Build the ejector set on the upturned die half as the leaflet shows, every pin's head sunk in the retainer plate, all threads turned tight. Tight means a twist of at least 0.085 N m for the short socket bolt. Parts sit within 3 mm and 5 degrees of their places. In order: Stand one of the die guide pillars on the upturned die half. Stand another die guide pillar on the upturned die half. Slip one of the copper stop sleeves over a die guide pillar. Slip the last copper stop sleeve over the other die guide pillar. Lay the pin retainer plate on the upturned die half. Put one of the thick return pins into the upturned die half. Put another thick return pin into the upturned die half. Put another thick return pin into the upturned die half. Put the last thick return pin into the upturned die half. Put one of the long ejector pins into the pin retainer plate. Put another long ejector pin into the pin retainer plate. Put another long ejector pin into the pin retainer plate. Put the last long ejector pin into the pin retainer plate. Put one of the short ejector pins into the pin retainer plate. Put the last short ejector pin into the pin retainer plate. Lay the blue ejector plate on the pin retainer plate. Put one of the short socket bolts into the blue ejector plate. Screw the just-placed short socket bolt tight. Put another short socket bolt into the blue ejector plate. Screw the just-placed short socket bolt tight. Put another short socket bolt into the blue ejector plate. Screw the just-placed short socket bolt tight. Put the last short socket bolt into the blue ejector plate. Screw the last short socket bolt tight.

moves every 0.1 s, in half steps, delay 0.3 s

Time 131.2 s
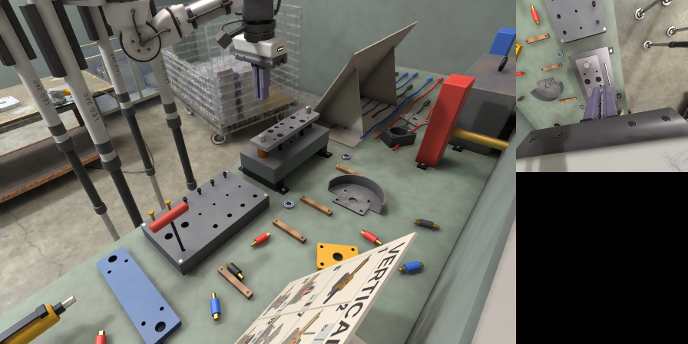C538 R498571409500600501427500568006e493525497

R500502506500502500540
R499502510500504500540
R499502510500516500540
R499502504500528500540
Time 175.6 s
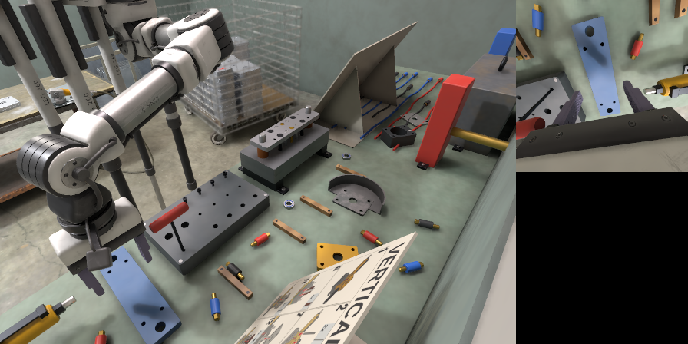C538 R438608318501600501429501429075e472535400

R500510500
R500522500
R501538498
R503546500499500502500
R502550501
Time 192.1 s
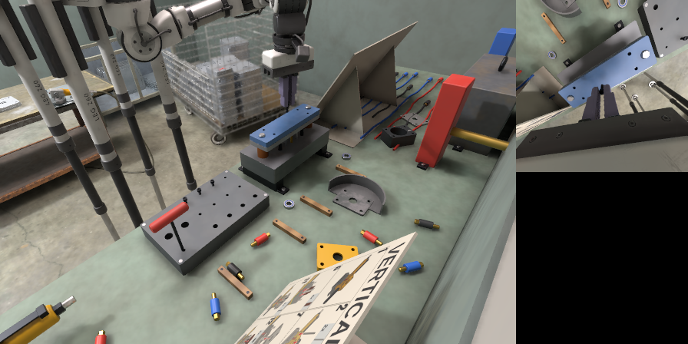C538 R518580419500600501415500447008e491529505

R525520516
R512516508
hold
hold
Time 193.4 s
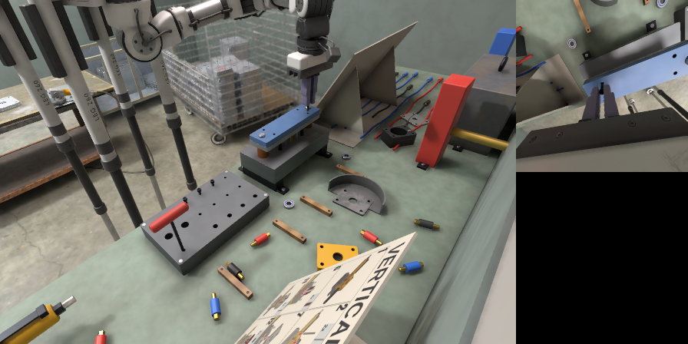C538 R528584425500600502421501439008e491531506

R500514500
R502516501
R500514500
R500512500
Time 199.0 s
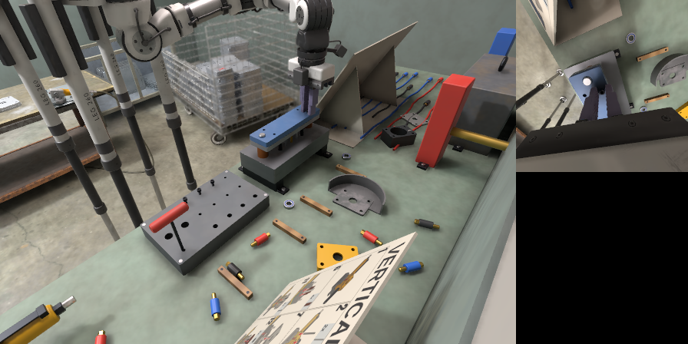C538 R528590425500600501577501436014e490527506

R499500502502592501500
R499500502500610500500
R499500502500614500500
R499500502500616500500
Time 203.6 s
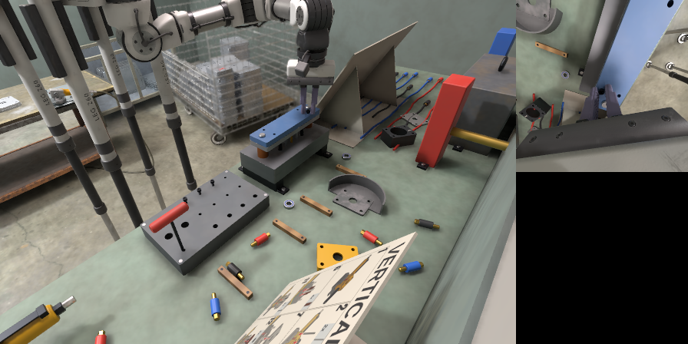C538 R528590425500600501400500495014e492537507

R500500500500386500500
R500500500500386500500e498488499
R500500500500386500500
R500500500500386500500
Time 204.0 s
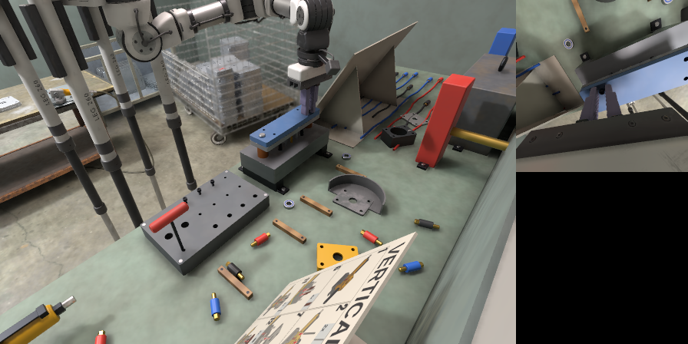C538 R528590425500600501435501424014e491534507

R500500500501386498500
R500500500501386498500
R498500499500386500500e497488500
R500500500500386500500
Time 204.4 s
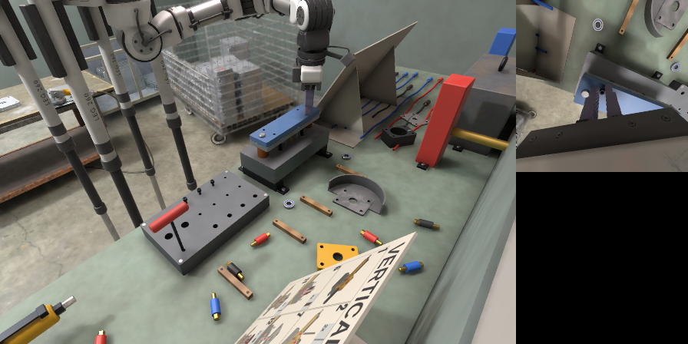C538 R528590425500600501519501402014e491530507

R500500500500394500486
hold
R500498500500496500500
R500500500500554500500
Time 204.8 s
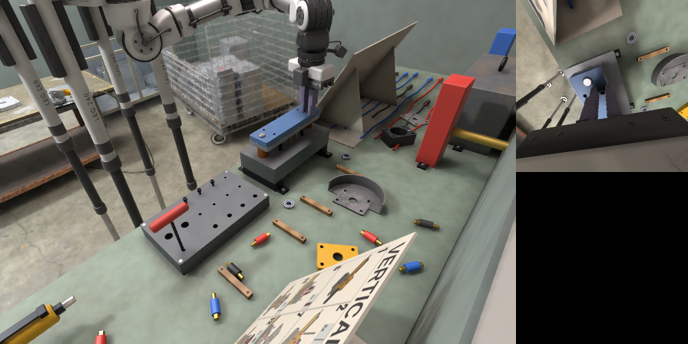C538 R528590425500600501577501436014e490527506

R500500500500592500500
R500500500500610500500
R500500500500614500500
R499500502500614500500
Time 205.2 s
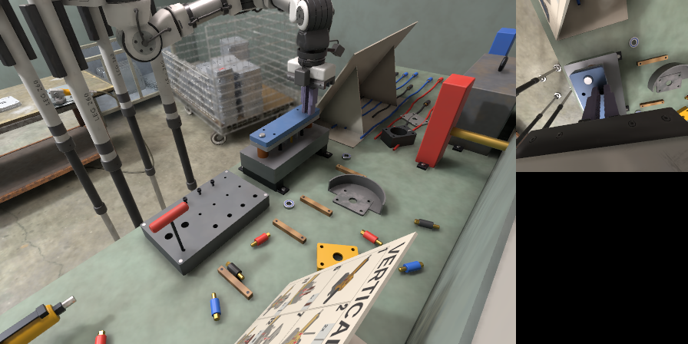C538 R528590425500600501558501419009e490528506

R499500502500614500500
R499500502502614501500
R500500500502614501500
R500500500500614500500
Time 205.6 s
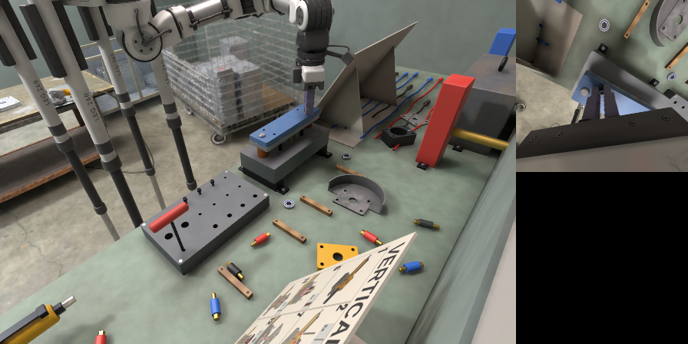C538 R528590425500600501482501402009e491532507

R499500502499614502500
R499500502500616500500
R499500502502616501500e504520498
R499500502502614501500
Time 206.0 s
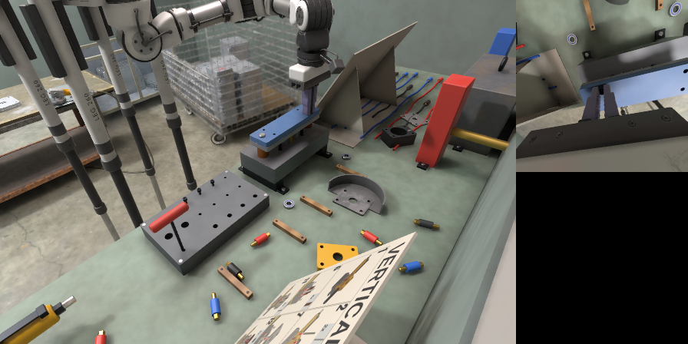C538 R528590425500600501412501453009e491535507

R499500502502614501500
R499500502500614500500
R499500502499614502500
R499500502500614503500
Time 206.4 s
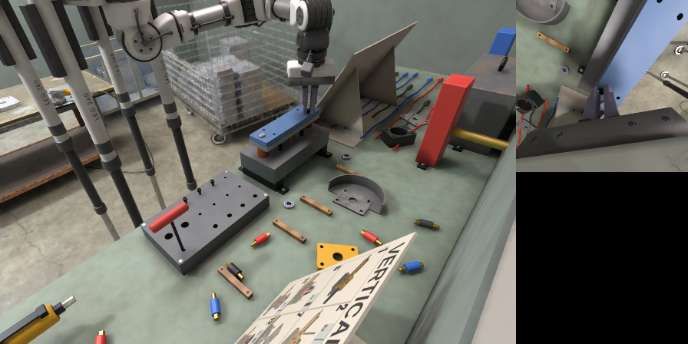C538 R528590425500600501402500521009e492538507

R499498502502614501500
R499498502500614500500
R499500502500614500500
R499498502500614500500
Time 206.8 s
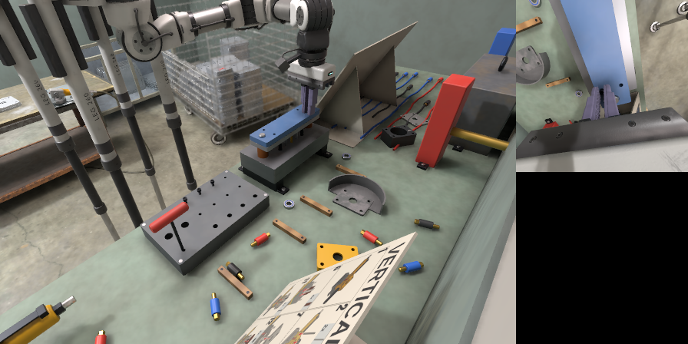C538 R528590425500600501447499585009e492540507

R499498502502614501500
R499498502502614501500
R499498502500606500510
R499498502500562500505
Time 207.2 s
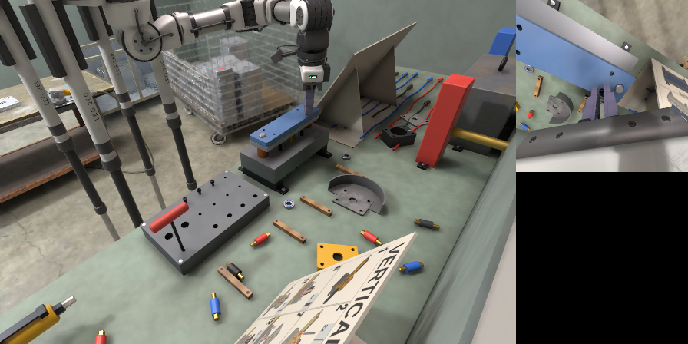C538 R528590425500600501534499594009e492542507

R499498502500504500500
R499498502500446500500
R499498502500408500500e500500500
R500500500500388500500
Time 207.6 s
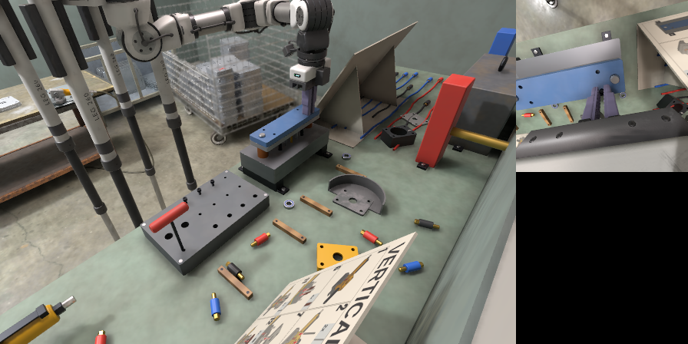C538 R528590425500600501560499580012e492542507

R501502498500386500500
R500500500500386500500
R500498500500386500500
R500500500500384500500
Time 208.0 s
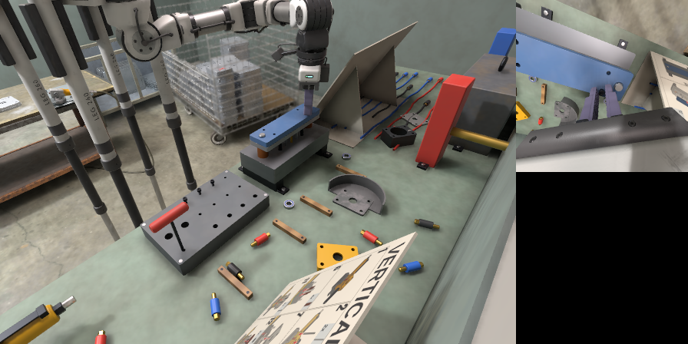C538 R528590425500600501498499600014e492542507

R500502500500386500500
R500500500500386500500
R500498500500386500500
R500500500500386500500e499496502
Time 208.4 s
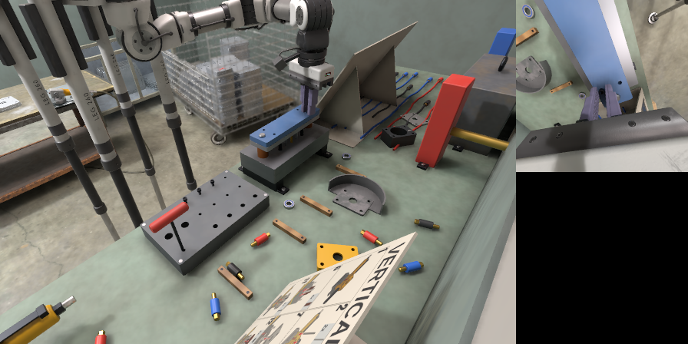C538 R528590425500600501427499568014e492539507

R500500500500386500500
R500500500500384500500
R500500500500384500500
R500500500500386500500
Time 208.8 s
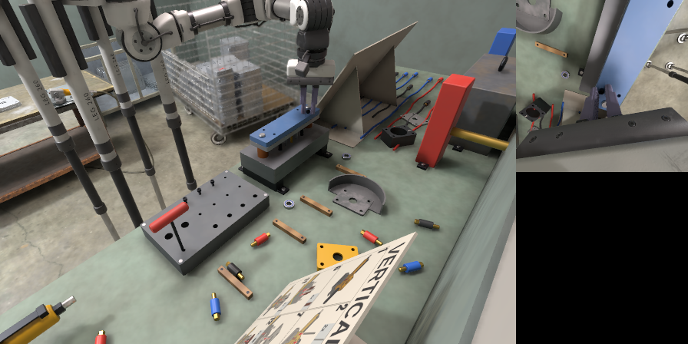C538 R528590425500600501401500485014e492537507

R500500500500386500500
R500500500501386498500
R500500500501386498500e498488499
R500500500500386500500
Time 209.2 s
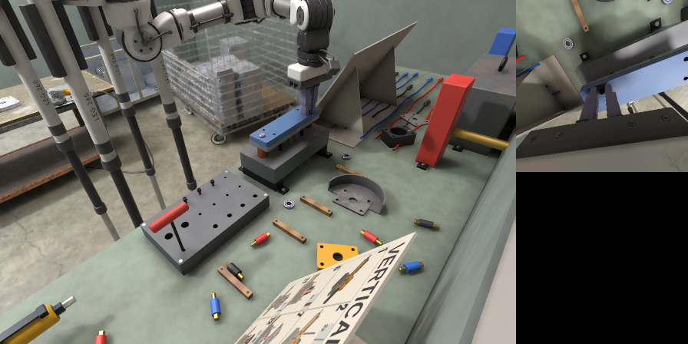C538 R528590425499600501435501424014e491534507

R500500500498386499500
R500500500500386500500
R500500500500386500500
R501500498500386500500e498484496
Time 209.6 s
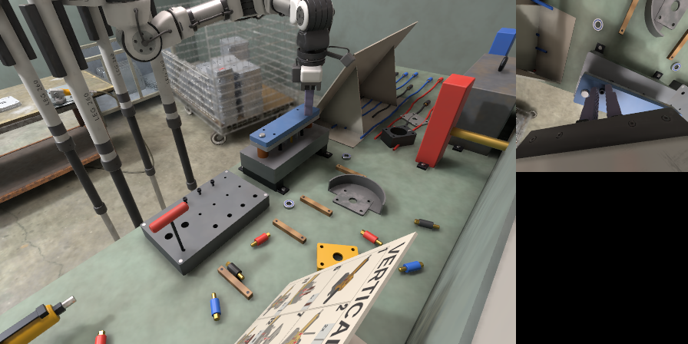C538 R528590425500600501519501402014e491531507

R500500500501392498500
R500500500500430500500
R500500500500472500500
hold
